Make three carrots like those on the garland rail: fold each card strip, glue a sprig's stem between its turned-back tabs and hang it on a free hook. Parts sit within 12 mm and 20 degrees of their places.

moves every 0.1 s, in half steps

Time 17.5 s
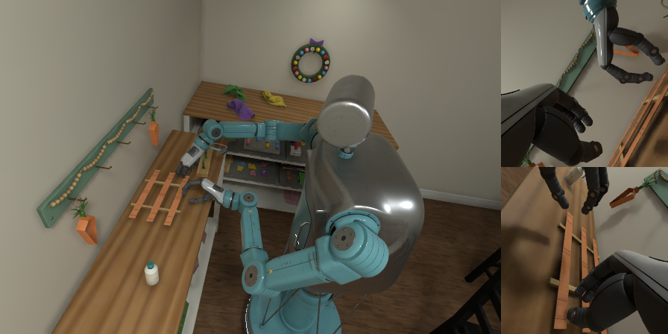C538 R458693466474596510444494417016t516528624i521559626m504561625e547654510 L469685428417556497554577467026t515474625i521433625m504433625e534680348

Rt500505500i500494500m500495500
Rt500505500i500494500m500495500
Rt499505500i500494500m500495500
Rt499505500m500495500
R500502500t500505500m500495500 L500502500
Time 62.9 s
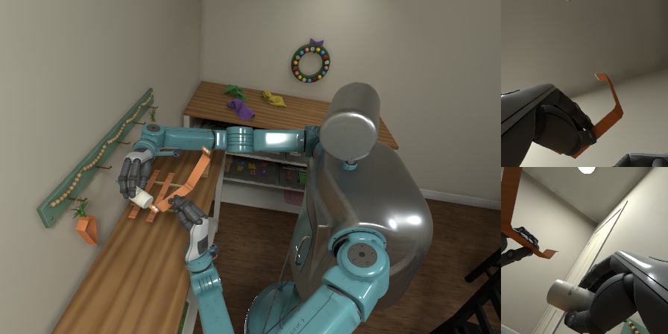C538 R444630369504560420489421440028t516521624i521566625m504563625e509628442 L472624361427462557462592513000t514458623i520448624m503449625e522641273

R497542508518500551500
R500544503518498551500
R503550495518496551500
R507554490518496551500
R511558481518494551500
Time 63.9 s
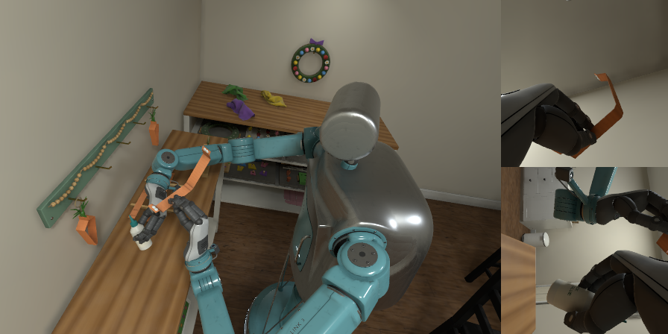C538 R448662359452563439554467423028t516521625i521566625m504563625e512642448 L472624361427462557462592513000t514458623i520448624m503449625e522641273

R527582443524488546500
R527586443521488544500e508526474
R518594454518490534500e512530469
R507600469513492524500t499509498m499498499e515532461
R499592484506496512500e512524462
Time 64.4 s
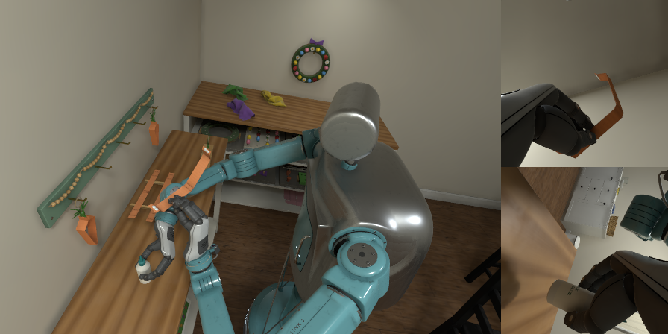C538 R451685348439555444567498425028t516521624i521566625m504563625e515650440 L472624361427462557462592513000t514458623i520448624m503449625e522641273

R495572494e507512469
R494548501e503504478
R497530500t501506499i500496499e502502487 L500500500
R498514499t500502500i500499500m500499500e501500496
Rt500499500i500501500m500501500e498500499
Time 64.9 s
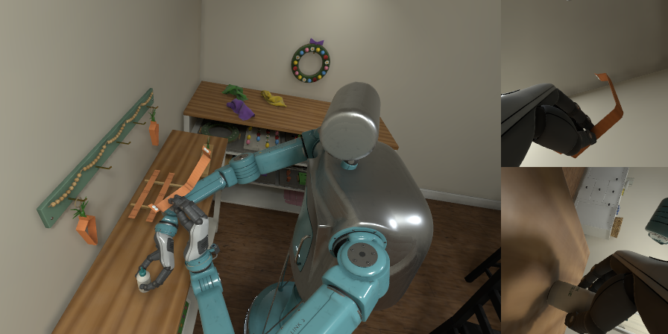C538 R451695347438555444566498425029t515521624i521567625m503563625e516652435 L472624361427462557462592513000t514458623i520448624m503449625e522641273

Rt500499500i500501500m500502500
Rt501498500i500502500m500502500
Rt501498500i500503500m500503500
Rt500495500i500507500m500507500
Rt500490500i500512500m500515500
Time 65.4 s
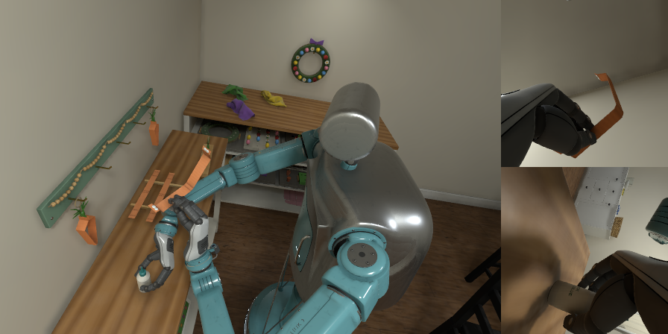C538 R451695348438555444566498425039t515517624i521573625m503570625e516652435 L472623361427462557462592513000t514458623i520448624m503449625e522641273

Rt500486500i500515500m501519500
Rt500491500i500512500
Rt500497500
hold
hold
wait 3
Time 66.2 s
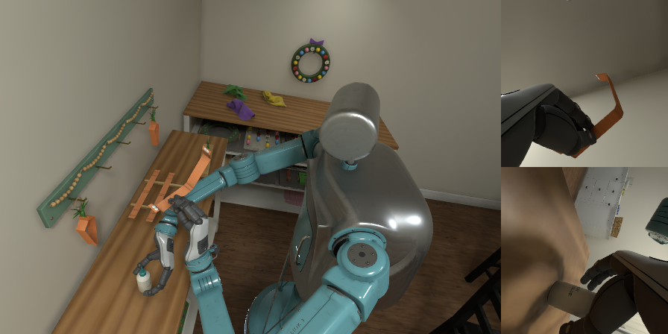C538 R451695347438555444566498425064t515507624i521587625m504586625e516652435 L472624361427462557462592513000t514458623i520448624m503449625e522641273

R513474516
R530446533501502498500t500502500i500498500m500499500
R544432555499504492500t500505500
R554438569497506483500t500503500m500498500
R555454585495512472500m500499500
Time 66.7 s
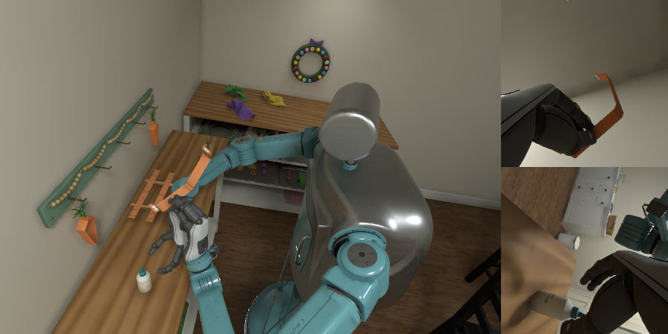C538 R460682360440559446563493423059t515510624i521585625m504585625e515648456 L472624360427462557462592513000t514458623i520448624m503449625e522641273

R553470595494516464500t500505500i500496500m500498500e524474612
R551482602493520458500t500504500i500495500m500495500e535478607
R546486605492522455500t500504500i500495500e544482601
R545492607492524455500t500504500i500495500m500495500e552484597
R541492609494528457500i500495500m500495500
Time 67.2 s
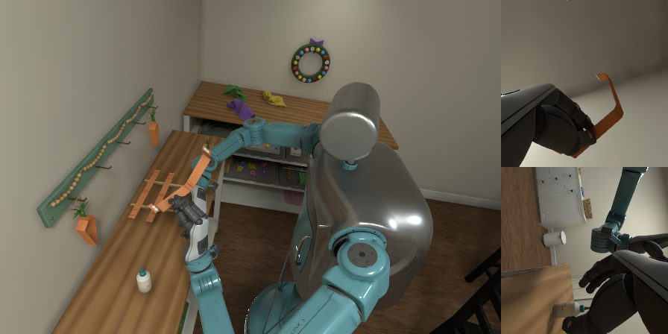C538 R474678387455575452539468413048t515516625i521578625m504579625e525642484 L472624361427462557462592513000t514458623i520448624m503449625e522641273

R537492608493530458500t500504500i500495500m500495500
R533492611493532458500t500504500i500495500m500495500 L499500502
R530492611494536459500t500504500i500495500m500495500e575470574 L498512510493492500500
R524492612496540461500t500504500i500495500m500495500e577460568 L493522520483484500500
R518492610496542463500t500504500m500496500e576460558 L491532530476478500500
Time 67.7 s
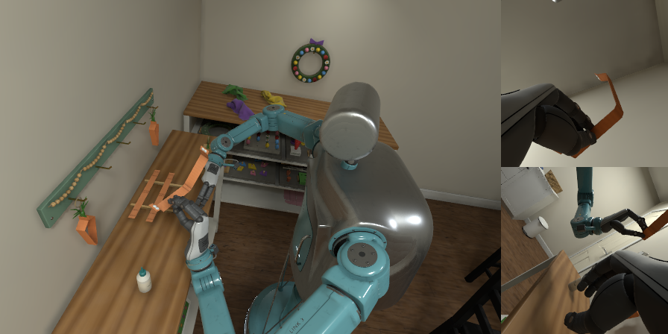C538 R482677413469586459500457410036t515521625i521571625m504572625e544635504 L472626362424465555462592506000t514458623i520448624m503449625e522642274

R512492608495544465500m500499500e575460550 L490536535473474501500
R506494607498546467500t500507499i500495499m500498499 L488538538470472501500
R501494603500548468500t499500500i500499500m500499500 L488540538470472501500
R496494600502550472500t500503500i500497500m500498500 L489540536470472501500
R492494595503552475500t499500500i500501500 L488540535470472501500
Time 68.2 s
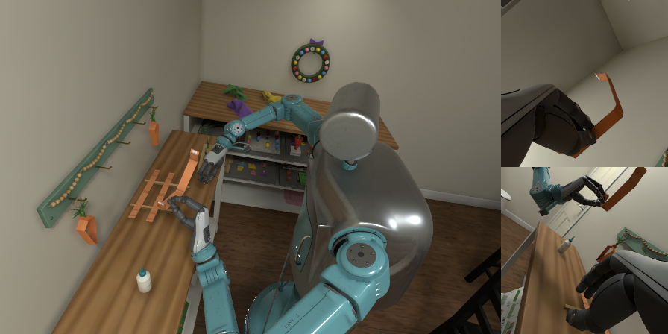C538 R483675443480593470447464423027t515526624i521567625m504569625e562626514 L468637372411478540464588469000t514458623i520448624m503449625e520645278

R486494590506554477500t500503500i500498500 L488538538470472501500
R481494587506554477500t500499500i500501500 L488540538471472499500
R479494586508554479500t500499500 L488540538471472499500
R478496587508554479500t500499500 L488538538470472501500e485516536
R478494587508554479500 L486538537470470501500e484516540
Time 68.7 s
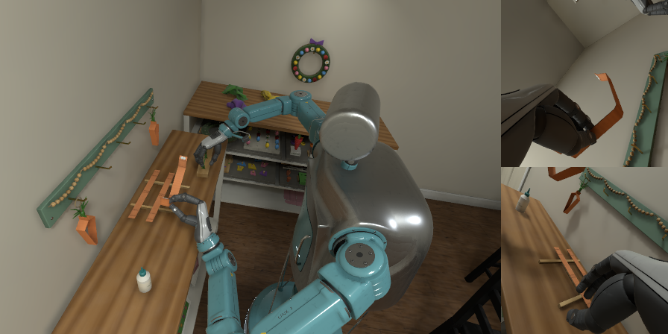C538 R479674464486597482414479453027t515526624i521567625m504568625e570621517 L465647381404485523474577443000t514458623i520448624m503449625e517651286

R478494587508554479500 L486540537470470501500
R477494586508554479500 L488542538470472501500
R477500582507552480500 L488540538470474501500
R484520562506540485500 L487534532474476499500
R491538538504526491500 L489528526480480501500t504467482
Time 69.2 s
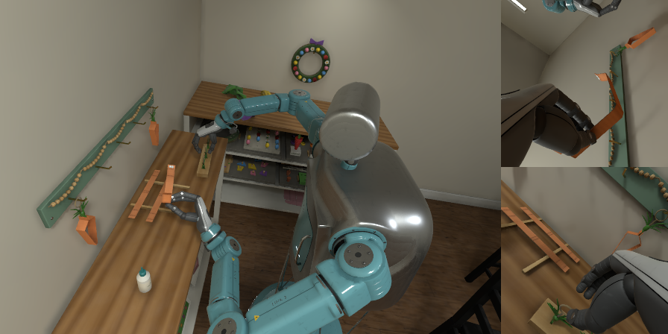C538 R474676487499600492400499496027t515526624i521568625m504568625e568620516 L461657390401487501491558419000t514458623i520448624m503449625e514656298

R496532517503512495500 L496516517488488499500
hold
R500502500
hold
hold
R500514497
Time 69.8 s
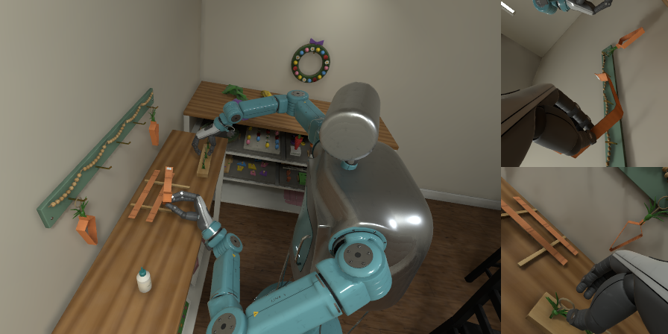C538 R474679488500600493400500500027t515526624i521568625m504568625e566621516 L461659391401487498494555417000t514458623i520448624m503449625e514658301

R501530496 L500500500
R501542496e494504498
R501544496e490500498
R499544494e488508496
R501544496e492514497
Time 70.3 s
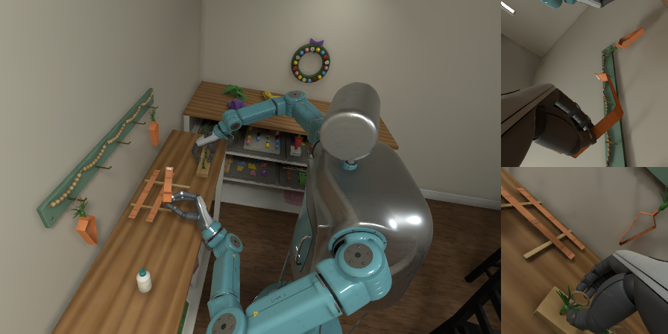C538 R474688487500600493400500499027t515526624i521568625m504568625e564622515 L461659391401487498494555417000t514458623i520448624m503449625e514658301

R501542496e492510497
R500534497t500503500i500498500m500498500
R500520497t500505500i500495500m500495500
Rt500505500
Rt500504500i500495500m500495500 L500500500
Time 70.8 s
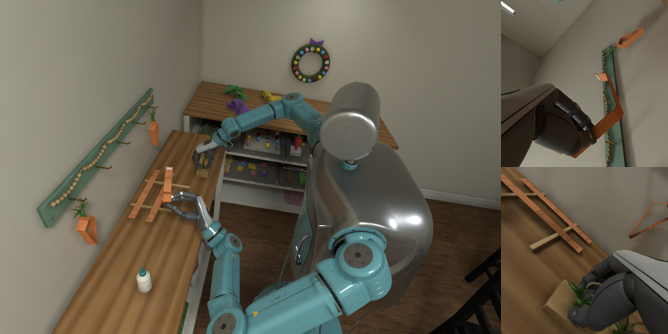C538 R474696486500600493400500499019t515530624i521564625m504564625e563624515 L461659391401487498494555417000t514458623i520448624m503449625e514658301

Rt500504500i500495500m500495500
Rt500504500i500495500m500495500
Rt500504500i500495500m500495500
Rt500504500i500495500m500495500
Rt500505500i500495500m500495500
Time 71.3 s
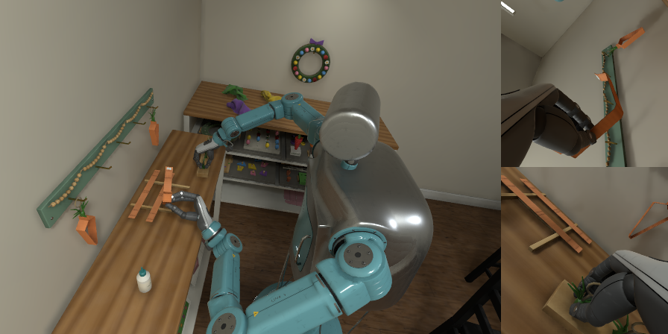C538 R474695486500600493400500499007t515535625i521557626m504557625e563624515 L461659391401487498494555417000t514458623i520448624m503449625e514658301

Rt500499500i500499500m500495500
Rt500499500m500495500
Rt500506498i500495498m500500499
Rt501511497i500494498m500500499
Rt500509498m500501499
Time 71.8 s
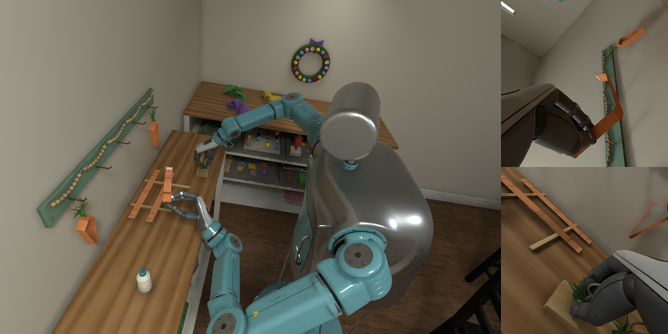C538 R474695486500600493400500499004t515536624i522555625m504555625e563624515 L461659391401487498494555417000t514458623i520448624m503449625e514658301

Rm500498499
hold
Rt501507498
hold
Ri499495498
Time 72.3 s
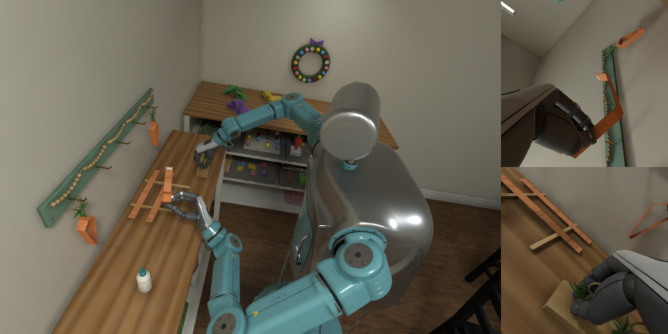C538 R474695486500600493400500499003t515537624i522555625m504555625e563624515 L461659391401487498494555417000t514458623i520448624m503449625e514658301

hold
R500498500t501507498i499494498
R500486500
R500468500
R502442497497500500500t501508497
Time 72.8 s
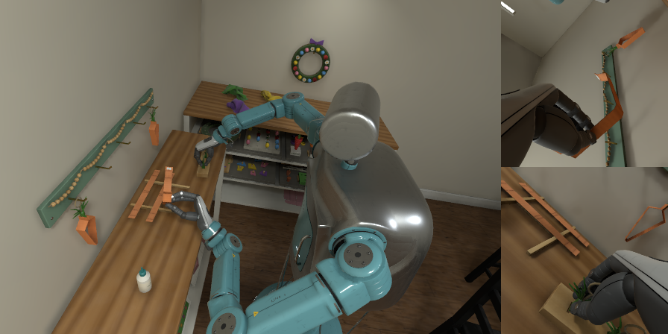C538 R474691486500600493400500499003t515537624i521555625m504555625e563623515 L461659391401487498494555417000t514458623i520448624m503449625e514658301

R503420492
R501402481492498501500m500497499
R495396469484496501500
R484400453477492501500i499494498
R475410438470490501500t502509498i499493498
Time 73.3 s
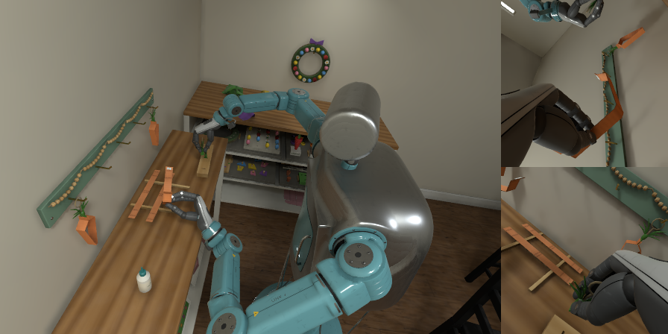C538 R472666478499598480400498496002t515537624i521555626m504554625e565619516 L461659391401487498494555417000t514458623i520448624m503449625e514658301

R466426427464490502500
R460436421462490503500m501497498e456490486
R457444414459488503500e451492483
R456446413456488503500
R456450413456488503500
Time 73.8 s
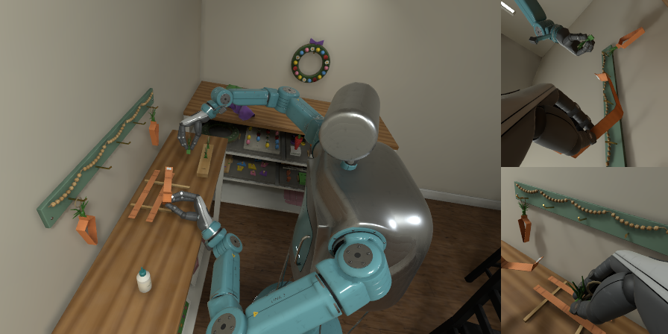C538 R462649455501585447401493487002t515537625i521554626m505554625e554617512 L461659391401487498494555417000t514458623i520448624m503449625e514658301

R456452413456490503500
R456460409458490505500
R460474406463490504500
R474504418474494502500
R487530438487498501500e475520480
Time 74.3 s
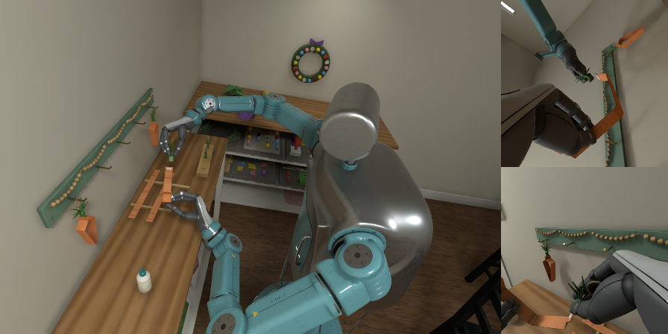C538 R453642433504566425403486483002t515537625i521554626m505554625e540623504 L460659391401487498494555417000t514458623i520448624m503449625e514658301

R497530466494500501500e490512490
Re495502497
R501502498
hold
R500500500
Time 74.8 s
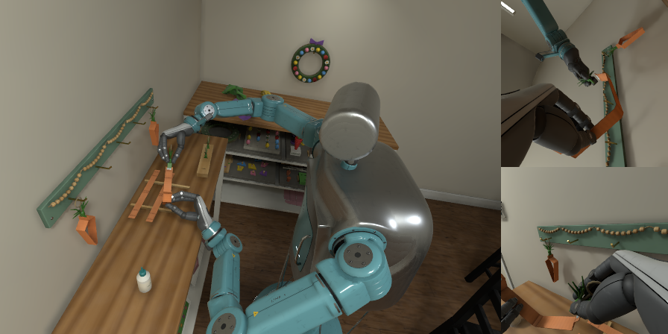C538 R453646429504564423403485483002t515537625i521554626m505554625e539624503 L461659391401487498494555417000t514458623i520448624m503449625e514658301

R498506503498500499500
R494520508495502497500t501509497m500498499
R494526513492502494500
R494524513489502495500
R495518511488500496500
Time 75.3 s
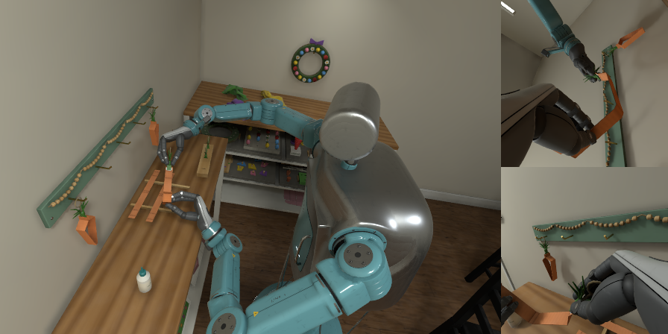C538 R451651431505559419402488485002t515537624i521554626m504554625e539628503 L461659391401487498494555417000t514458623i520448624m503449625e514658301

R496516509487500498500
R498512506491498499500
R500506503496500499500
hold
hold
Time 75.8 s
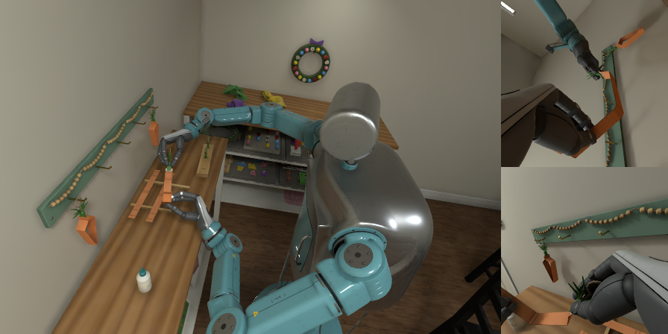C538 R451652432506554416402488485002t515537624i521554626m504554625e539631502 L461659391401487498494555417000t514458623i520448624m503449625e514658301

hold
hold
hold
hold
hold
hold
hold
hold
hold
hold
hold
hold
hold
Lt505467482
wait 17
Ri500492497m500499500
hold
hold
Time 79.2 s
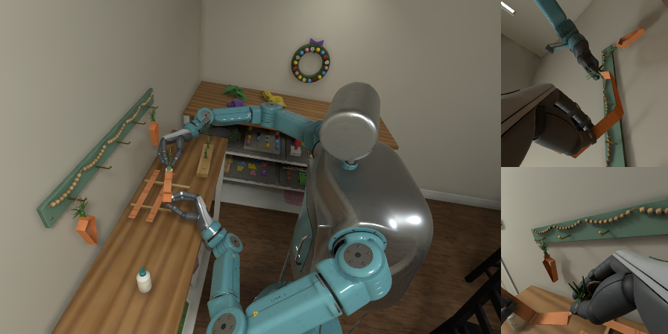C538 R451652432506554416402488485002t515537624i522554626m504555625e539631502 L461659391401487498494555417000t515458623i520448624m503449625e514658301

hold
hold
hold
hold
Rt501508498m500497499
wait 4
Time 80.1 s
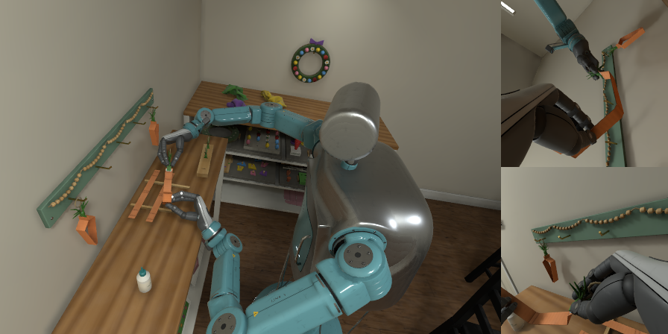C538 R451652432506554416402488485002t515537625i522554626m504554626e539631502 L461659391401487498494555417000t515458623i520448624m503449625e514658301

R499490484510498500500 L498502496494498498500
R497478469522498500500 L496502492486496495500
R498470454529500501500 L495502487480496491500e493478483
R496470446532500500500 L494504484476494488500e492474480
R495472441534498500500 L493504483475494487500
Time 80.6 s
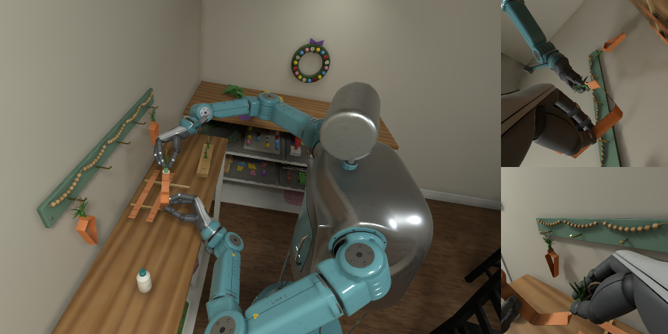C538 R451648424506568427402491483002t515537625i522554626m504554626e534621499 L459660389400492496500544410000t515458623i520448624m503449625e513654298

R496474436534498500500e458430459 L493506483475494487500
R495476433533498501500e460434453 L493504483475494487500
R496476429533496501500e458438441 L493506485474494484500
R497480427533496501500t502508497i498493497e458440431 L493504485474492484500
R499482424532496503500 L493504485475492487500
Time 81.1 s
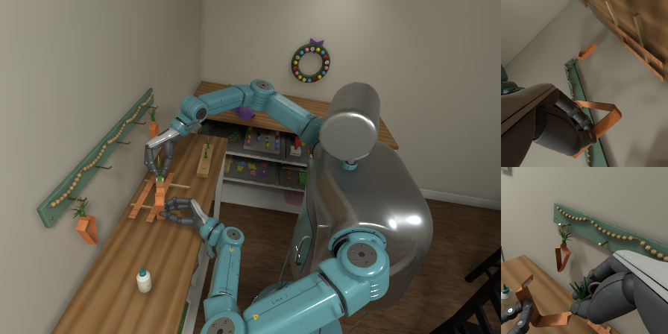C538 R449642405508588454403497477002t515537624i521553625m504554626e523605486 L457662384401504490510519402000t515458623i520448624m503449625e511647294

R502486421534494504500 L493506485475494487500
R502488421534494504500 L491506484475494487500
R503492429529494503500 L493504485478494490500
R506494443524494504500 L495502489484496491500
R504496466
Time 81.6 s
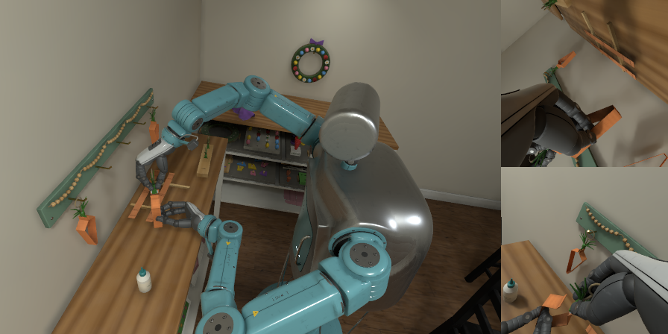C538 R450640389506597478404500472002t515537624i521553625m504554625e515595466 L456663381402510485515500401000t515458623i520448624m503449625e509641294

hold
R500500500502500501500
L500500500
R500500500500500500500
hold
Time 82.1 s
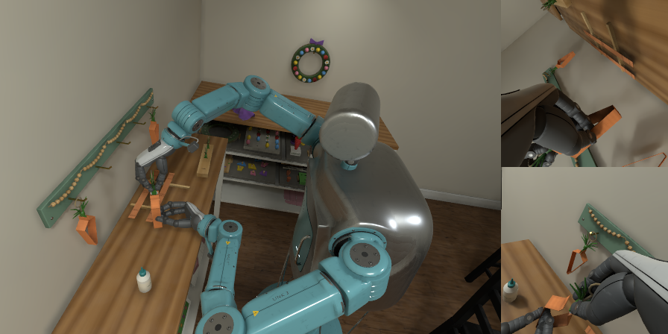C538 R450640388506598479404500472002t515537624i521553625m504554625e515594464 L456663380402510484516500401000t515458623i520448624m503449625e509641293

R501502496496502499500
R505506486491502499500
R508506481496502499500
R506502485506502502500
R502498490512502504500e502478477
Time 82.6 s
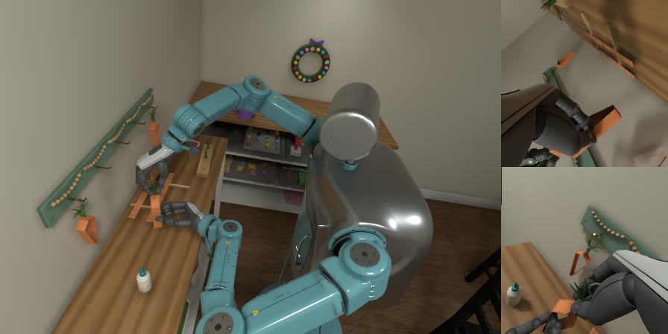C538 R451641385505598479404499473002t515537624i521553625m504554625e515594463 L456663380402510484516500401000t515458623i520448624m503449625e509641293

R502496494514500505500
R502496494512500504500
hold
hold
hold
hold
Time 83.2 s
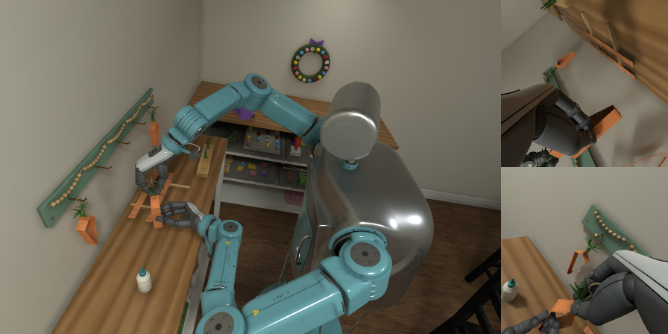C538 R451640384503599485404499473002t515537624i521553625m504554625e515591459 L456663380402510485516500401000t515458623i520448624m503449625e509641293

hold
hold
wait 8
Rt503509498i500494498m500497498
hold
hold
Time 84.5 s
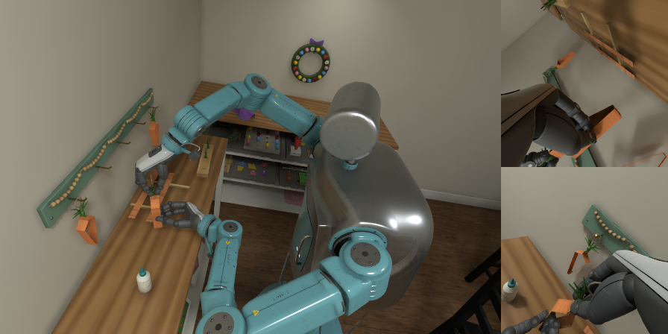C538 R451640384503599485404499473002t515537624i521554625m504554625e515591459 L456663380402510485516500401000t515458623i520448624m503449625e509640293

hold
hold
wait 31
R499502504491500499500
R499504509482500495500
R497506515474500492500
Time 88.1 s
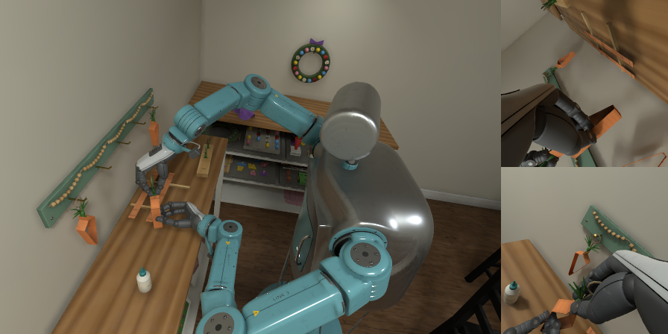C538 R451640385505598479404499473001t515537625i522554626m504554625e515593462 L456663380402510485516500401000t515458623i520448624m503449625e509640293

R496508517471502492500
R494508515470502491500
R495508514470502491500
R495510514470502491500
R497510515470500491500
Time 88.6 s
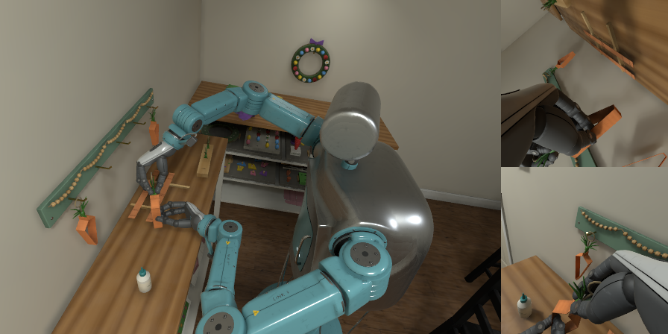C538 R450642388512588454403500475001t515537625i522554626m504554625e516602472 L456663380402511485515500401000t515458623i520448624m503449625e509640293

R498512513470500491500
R496512512470500491500
R498512510471502489500
R496512512472502491500e508538523
R496512509474502492500
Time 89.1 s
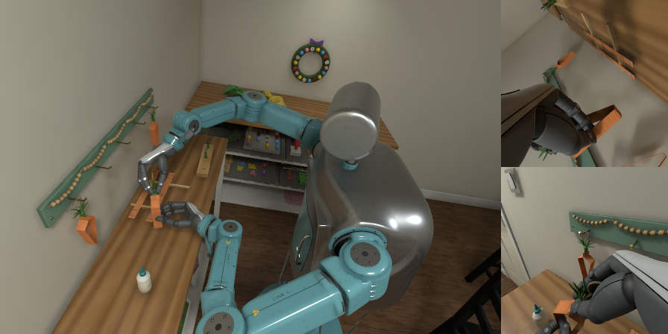C538 R450644390518572433403501475001t515537625i522554626m504554625e518614479 L456663380402510485515500401000t515458623i520448624m503449625e509641293

R497510508477500494500
R499506504
R500502503496500499500
R500500500
hold
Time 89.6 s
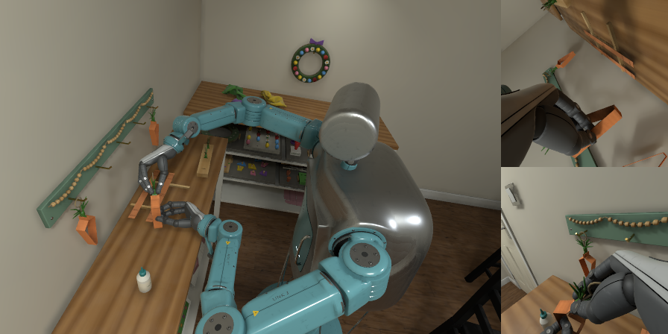C538 R450646391520564426403501475001t515537625i522554626m504554625e518619481 L456663380402510485516500401000t515458623i520448624m503449625e509641293

hold
hold
R501500496512500504500
R502502494523500506500
R504502491530500509500
R502504490532498510500
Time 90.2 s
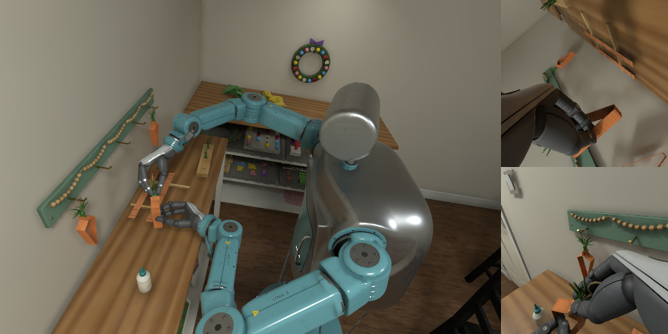C538 R450646390517574435403501475001t515537625i522554626m504554625e517614479 L456663380402510484516500401000t515458623i520448624m503449625e509641293

R504504488530498509500
R502504490529498508500
R504504488524500507500e494462474
R502504490521500508500
R502504490520500507500
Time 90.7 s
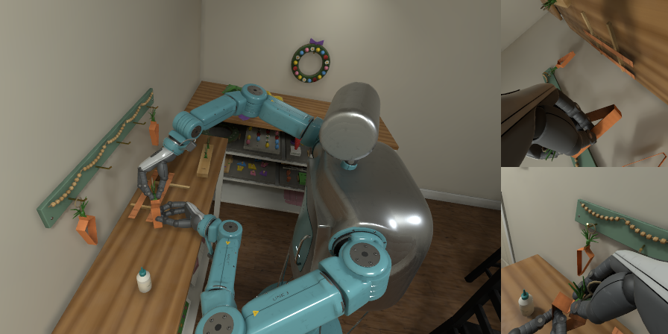C538 R450648388512588455403500474001t515537625i522554626m504554625e516604472 L456663380402510484516500401000t515458623i520448624m503449625e509641293

R505506489518500505500
R504504488517500504500
R504504488517500504500
R502502494510500502500
R501498498
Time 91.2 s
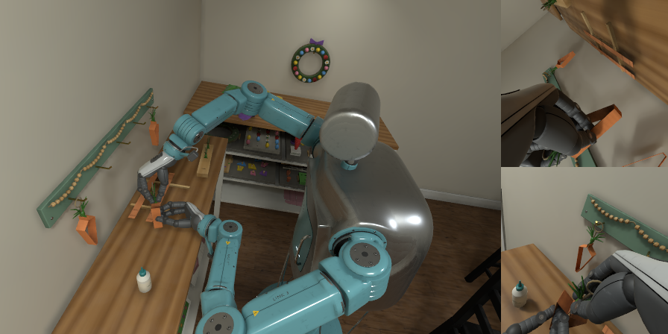C538 R451649386508594468403500474001t515537625i522554626m504554625e514600467 L456663380402510484516500401000t515458623i520448624m503449625e509641293

R498488506502500501500
R496476509
R498468506502500501500
R499470502t501506498i499495498m501498499
R498480499t500502499i500498499m500499499
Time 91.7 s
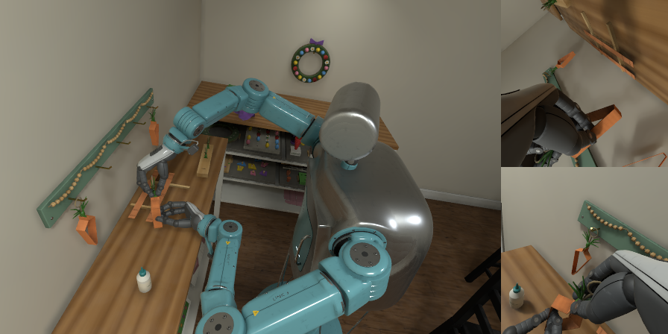C538 R451643387507595469403499474002t515537625i521554626m504554625e515598467 L456663380402510485516500401000t515458623i520448624m503449625e509641293

Rt500499500i500501500m500501500
Rt500499500i500501500
Rt500498500i500502500m500502500
Rt500498500i500502500m500502500
Rt501495500i500507500m500506500
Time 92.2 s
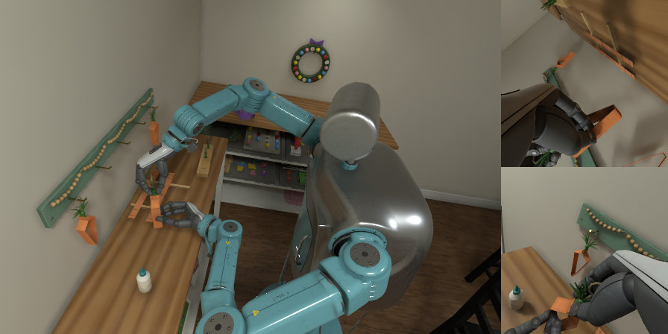C538 R451642387508595469403499474007t515534625i522556626m504557625e515597467 L456663380402510484516500401000t515458623i520448624m503449625e509641293

Rt501493500i500509500m500508500
Rt500495500
hold
Ri499501500
hold
R502496501t500498500i500501500m500502500
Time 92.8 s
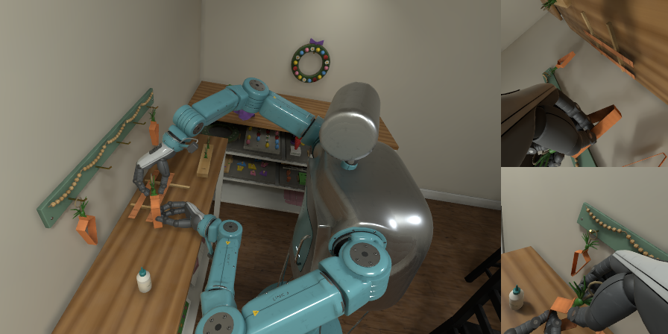C538 R451643387508595469403499474021t515528625i521565626m504565625e515597467 L456663380402510484516500401000t515458623i520448624m503449625e509641293

R499470509
R496440519i500502500m500502500e509472504 L496500502
R493416527t500497500i500504500m500504500e515464506 L478498514504508501500
R493406534503498502500t500498500i500502500m500502500e517462504 L457496526509518501500
R499422540508488506500t500497500i500503500m500503500 L435494537515528503500
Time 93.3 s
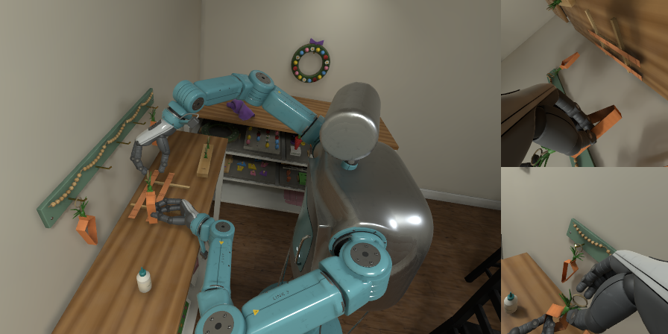C538 R450627392507595470404499474028t515525625i521569626m504569625e518591468 L452663383401510490510503401000t515458623i520448624m503449625e508640294

R507440546514478512500 L422490545518534503500
R514460549519474515500i500501500 L416492546518534503500e497514522
R516468547520472517500 L417496542518532503500e500534532
R513476541517476514500 L427510520512524501500e509550533
R510482534514480512500 L442522499506514499500e516558526
